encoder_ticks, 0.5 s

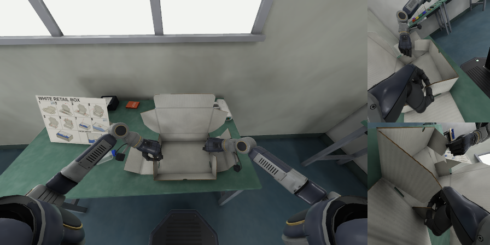R joints 70 51 -104 94 75 -40 -81, 481 -152 810, 51 0 -86, 2 100 0, 0, tips 16 37 105, 20 51 107, 7 45 63, -10 42 56, -22 41 51. L joints 64 51 -89 95 87 -79 -58, 383 146 855, -12 -4 -99, -5 100 -3, 0, tips 18 -37 106, 20 -51 108, 6 -44 69, -10 -40 61, -21 -40 56. Torso joints 590. Base. Head 0 48. Camera 109 1 1450, 67 0 -74, 0 -100 0
2842,2626,864,3119,2905,1588,1130,0,16,37,105,20,51,107,7,45,63,-10,42,56,-22,41,51,2771,2627,1039,3129,3042,1150,1391,0,18,-37,106,20,-51,108,6,-44,69,-10,-40,61,-21,-40,56,590,0,0,2048,2048,2595

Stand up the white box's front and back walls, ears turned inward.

2839,2624,862,3110,2906,1587,1126,0,19,52,98,22,37,97,7,45,63,-10,42,56,-21,41,51,2551,2673,1109,2825,3140,1097,1350,0,19,-52,97,22,-36,98,6,-44,65,-10,-41,58,-21,-40,53,588,0,0,2048,2048,2595
